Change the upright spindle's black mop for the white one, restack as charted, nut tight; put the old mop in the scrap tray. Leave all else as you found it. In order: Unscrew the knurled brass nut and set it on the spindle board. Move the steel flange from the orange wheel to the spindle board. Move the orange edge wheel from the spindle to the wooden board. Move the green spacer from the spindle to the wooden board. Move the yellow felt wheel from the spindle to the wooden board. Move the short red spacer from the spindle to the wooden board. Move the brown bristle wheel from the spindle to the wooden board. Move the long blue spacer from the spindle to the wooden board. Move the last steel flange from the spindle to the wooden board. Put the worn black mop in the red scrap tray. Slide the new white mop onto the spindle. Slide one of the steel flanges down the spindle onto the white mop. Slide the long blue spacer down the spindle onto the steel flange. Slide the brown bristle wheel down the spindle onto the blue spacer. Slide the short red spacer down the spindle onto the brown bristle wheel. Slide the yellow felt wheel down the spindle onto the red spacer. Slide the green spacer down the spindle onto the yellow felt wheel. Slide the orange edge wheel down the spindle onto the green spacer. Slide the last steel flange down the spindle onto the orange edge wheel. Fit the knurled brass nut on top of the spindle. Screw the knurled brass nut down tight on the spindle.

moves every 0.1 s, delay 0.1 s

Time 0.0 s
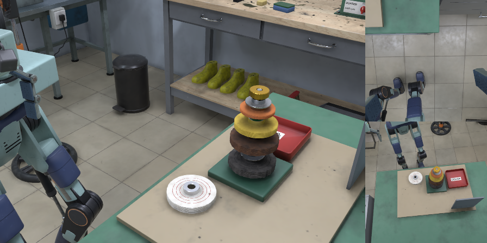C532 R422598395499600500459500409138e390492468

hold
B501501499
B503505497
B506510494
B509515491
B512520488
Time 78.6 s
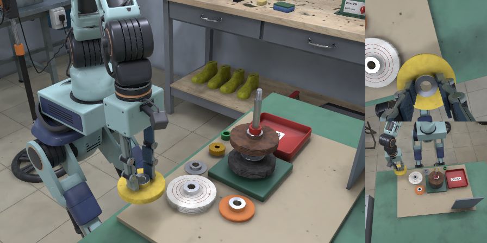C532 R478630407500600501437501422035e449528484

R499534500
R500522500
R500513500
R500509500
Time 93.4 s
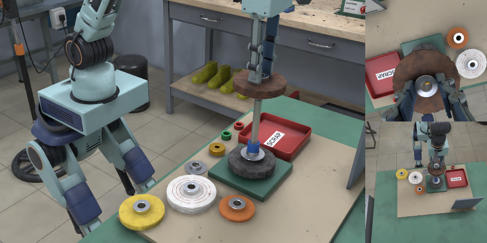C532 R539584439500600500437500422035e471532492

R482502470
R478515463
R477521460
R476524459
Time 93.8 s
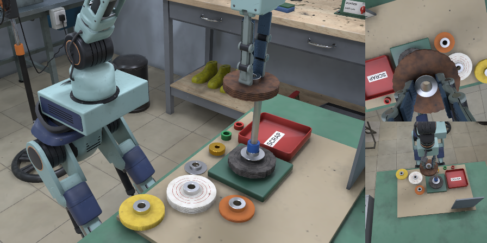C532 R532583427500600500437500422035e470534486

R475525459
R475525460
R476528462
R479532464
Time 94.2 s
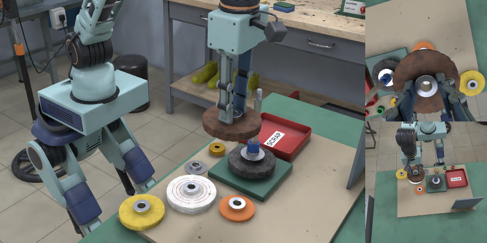C532 R521594409500600501437501422035e468538477

R481536468
R483541472
R486544477
R490548483
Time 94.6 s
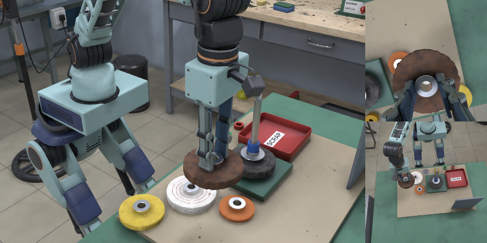C532 R512610395500600501437500422035e466543469

R493550488
R496550493
R498546497
R499535499
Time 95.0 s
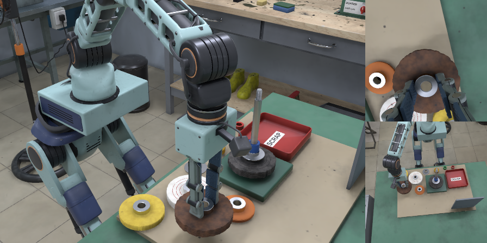C532 R509632389500600501437500422035e466548464

R500524500
R500515501
R500509501
R500504500
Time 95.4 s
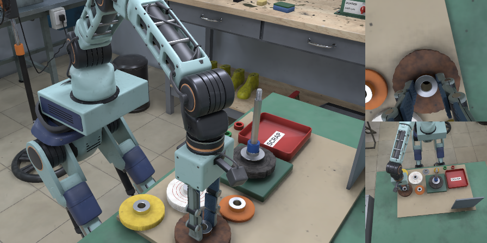C532 R509644389500600500437500422035e467550463

hold
hold
R500500500
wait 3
R500500500500500500515
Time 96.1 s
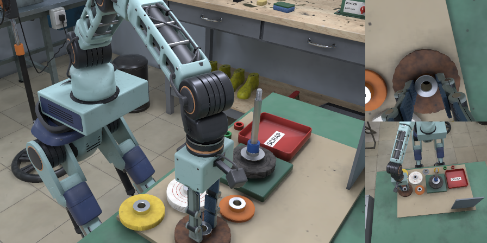C532 R509644389500600500437500422035e467550463

hold
hold
hold
R500498500
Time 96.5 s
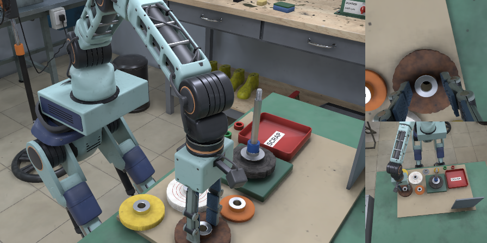C532 R509644389500600500437500422050e467550463

R500494500
R501488502
R502483506
R503482510499500499493
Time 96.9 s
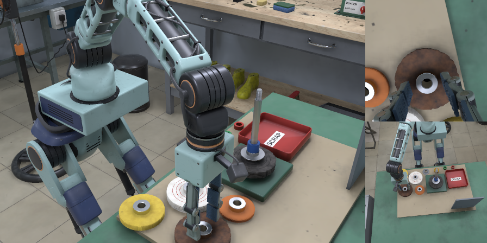C532 R509641390500600500437500422050e467549463

R505487514498500497500
R508491521496500495500
R511491532494500493500
R514489542493500492500
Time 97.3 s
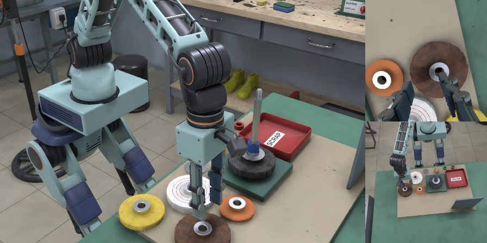C532 R512635397506600495437500422043e464541470

R516488547493500491500
R517488549493500490500
R516488550493500490500
R515488549493500491500
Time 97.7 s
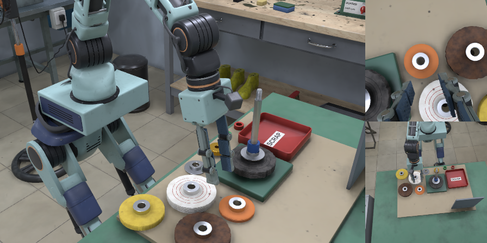C532 R519630418520597483437500422043e456527489

R516488549493500491500
R516488548494500491500
R515489544494500492500
R512492535495500493500
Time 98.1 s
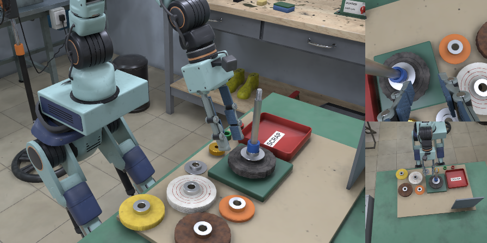C532 R526625439533590473437500422043e447519508

R508495524497500495500
R505497514499500497500
hold
hold
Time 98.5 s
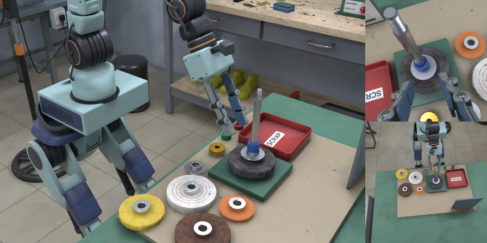C532 R529623448539586468437500422043e442517516

R500500500
hold
R501500499
R505502496
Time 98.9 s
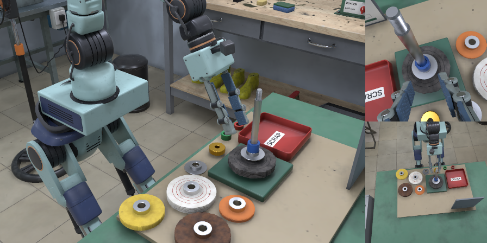C532 R529623448539587469437500422043e442517517

R511505491
R518508486
R520510484
R517510486
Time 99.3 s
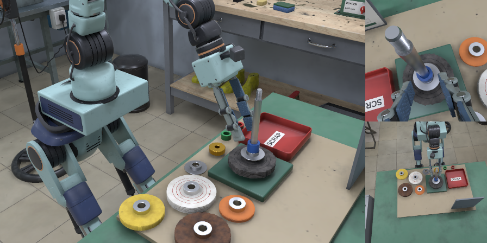C532 R535625444539587469437501422043e446518512

R511510491
R505510496
R502508498
hold
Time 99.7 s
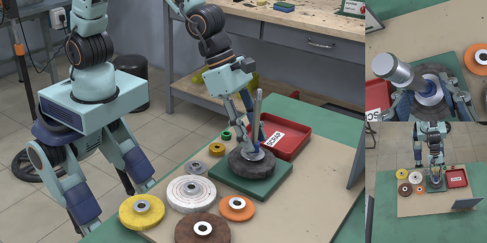C532 R539630440539587469437500422043e453520506

hold
hold
R500500500500500500460
R500500500500500500460
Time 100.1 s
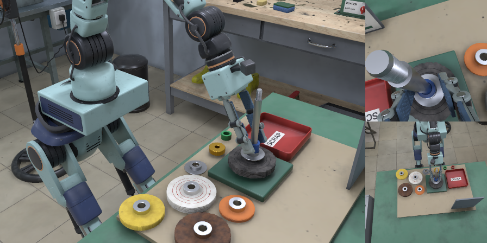C532 R539630440539587469437500422043e453521506

R500500500500500500460
R500500500500500500467
R500500500
hold
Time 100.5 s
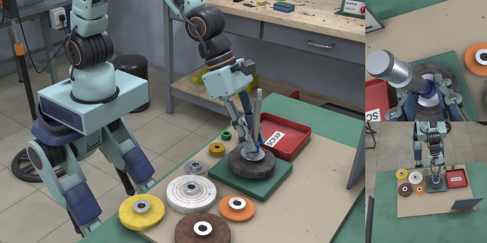C532 R539630440539587469437500422027e453521506

hold
hold
R500493500
R500485500
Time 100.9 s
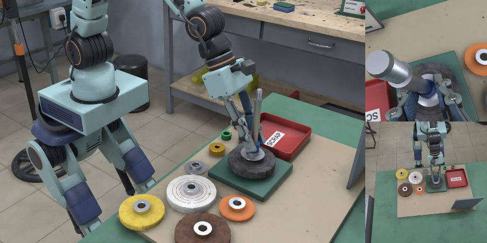C532 R539630440539587469437500422027e453521506

R500471500
R500460500
R500453500
R500450500
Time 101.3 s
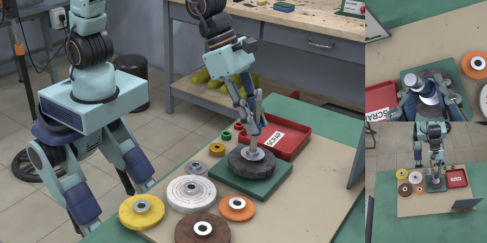C532 R539616440539587469437500422027e449519510

R500448500
R500449500
R500454498
R501462495
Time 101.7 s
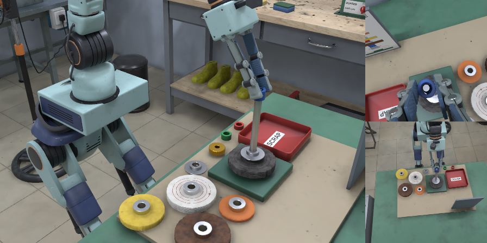C532 R539594440539587469437500422027e444518515

R502479486
R502497476
R503515466
R504526459
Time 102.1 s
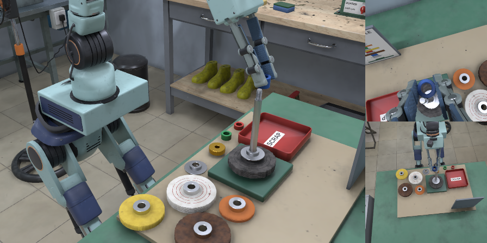C532 R540587433539587469437500422027e445518512

R504532455
R504533455
R503535458
R503539462
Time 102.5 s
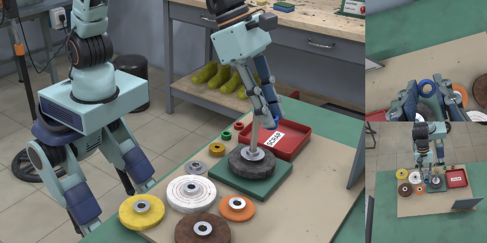C532 R541601414539587470437501422027e454522500

R503543467
R503547472
R502551479
R501552486
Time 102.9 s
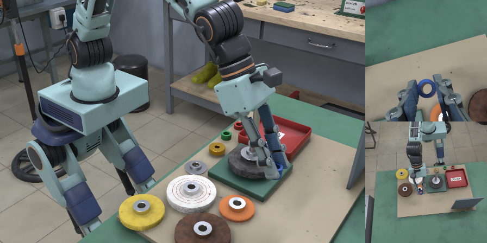C532 R543620400539587469437501422027e461530486

R501552493
R501548497
R500538499
R500525500
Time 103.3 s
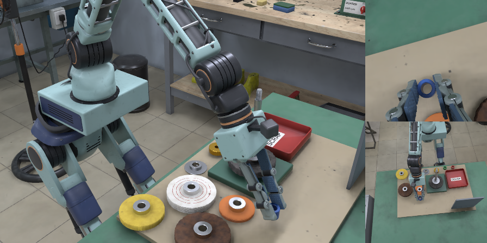C532 R543642397539587469437500422027e465537477

R500515501
R500510500
hold
R499502501
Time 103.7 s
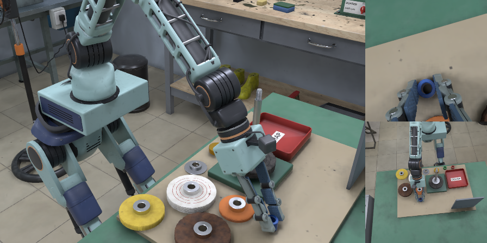C532 R543647397539587469437500422027e467539475

hold
hold
R500500500500500500500
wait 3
R500500500500500500516
hold
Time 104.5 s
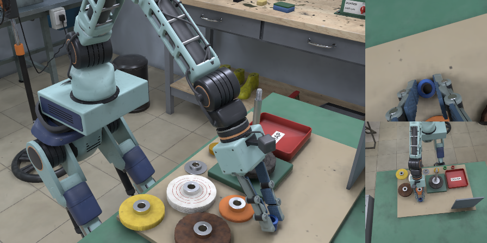C532 R543647397539586469437500422027e467539475

hold
hold
R500498500
R500494500
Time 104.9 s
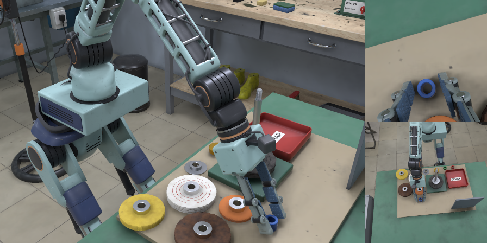C532 R543647397539586469437500422043e467539475

R498488502
R495480507
R489477515500500500503
R482478526
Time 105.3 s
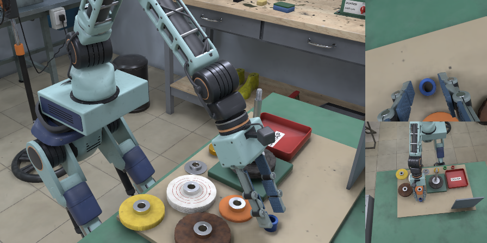C532 R542642398539586469437500422043e465537477

R476482535
R474483539
R473483539
R473483539
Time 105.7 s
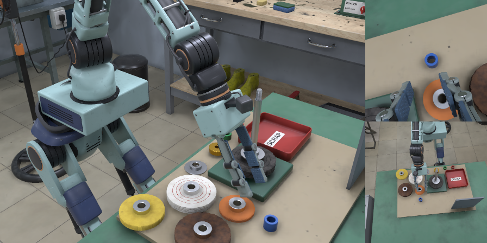C532 R533634412540586468437500422046e456526490

R474483539
R476483540
R481486541
R493490540
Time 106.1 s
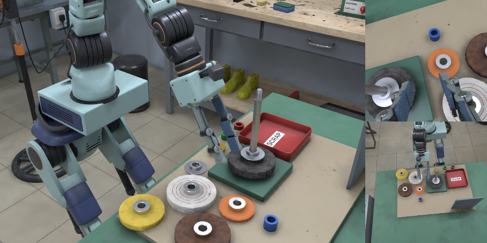C532 R521626429540586468437500422046e444519508

R507496537
R520502530
R526506521
R522506513
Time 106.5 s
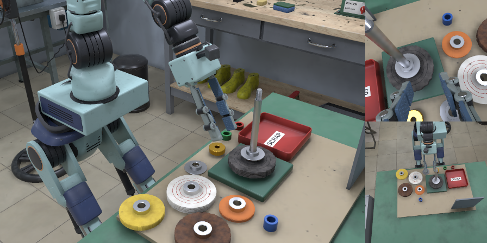C532 R523624445540586468437500422046e440517517

R513503506
R505501503
hold
R500500500
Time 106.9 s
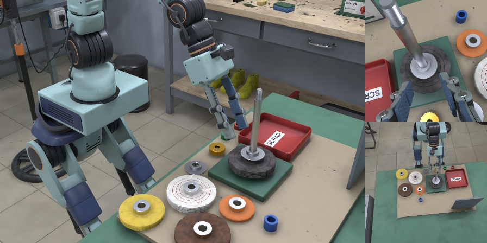C532 R529625449539586468437500422046e443517515

hold
hold
R503501497500500501493
R508503494
R515507488
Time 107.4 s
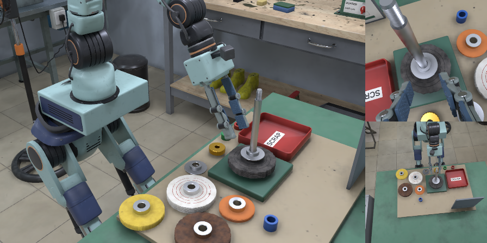C532 R530625448539587468437500422044e443517514

R519508484
R518509486
R514509490
R508509493
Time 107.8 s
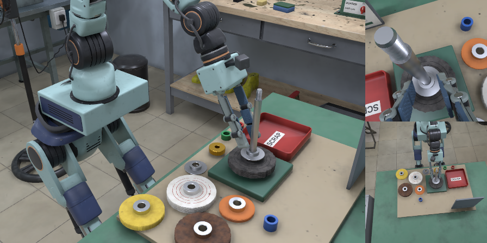C532 R537629442538587469437500422039e450520507

R504509496500500499500
R502509499
R500508500
R500505500
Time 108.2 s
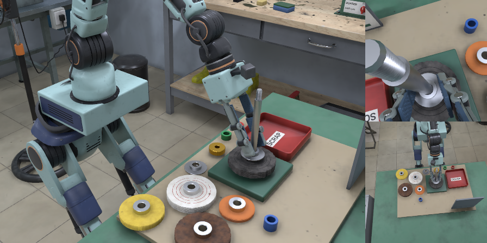C532 R539633440539587469437500422039e453521504

R500503500
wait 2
R500501500
R500499500500500500490
R500499500500500500490
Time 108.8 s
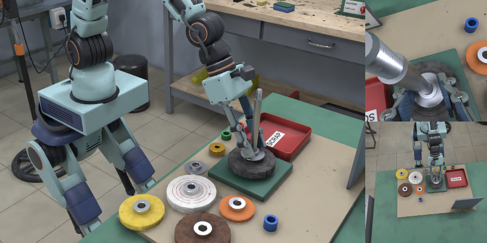C532 R539633440539586468437500422039e454521504

R500499500500500500461
hold
hold
hold
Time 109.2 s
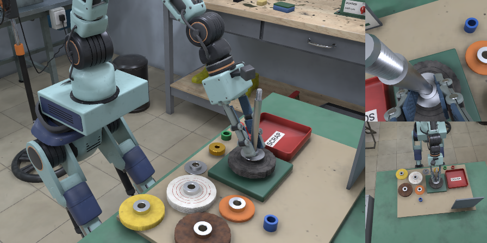C532 R539633440539587468437500422029e454521504

hold
hold
R500494500
R500486500
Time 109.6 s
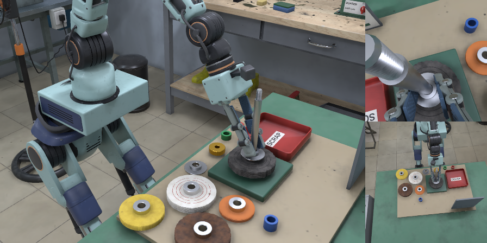C532 R539633440539587469437500422029e454521504

R500474500
R500464500
R500455500
R500453500
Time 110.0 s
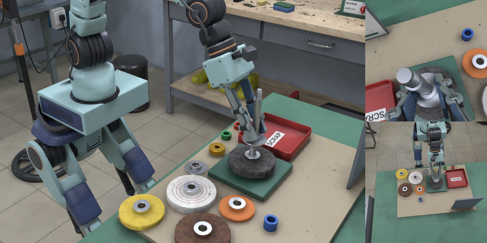C532 R539620440539587468437500422029e450520507

R500452500
R500452500
R500455500
R500460500
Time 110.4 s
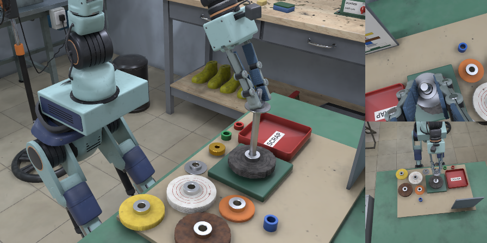C532 R539599440539587469437500422029e444518513

R500472500
R500483500
R500492500
hold
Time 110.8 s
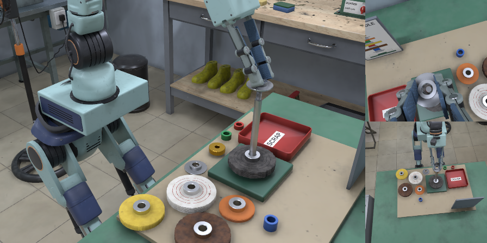C532 R539588440539587468437500422029e442517515

hold
hold
hold
R502495500
R505490501
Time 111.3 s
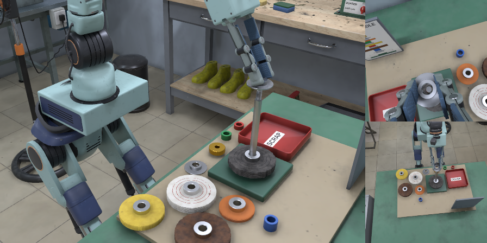C532 R539588440539586468437500422029e442517515

R515491502
R526495504
R538502506
R546507507
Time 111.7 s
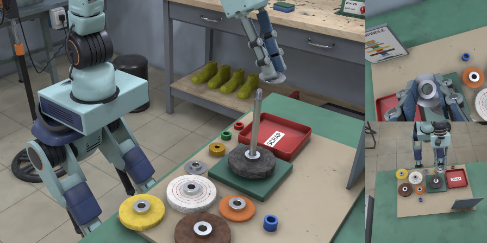C532 R548585442539587468437500423029e446518513

R549515507
R546521507
R541528507500499499500
R536535506
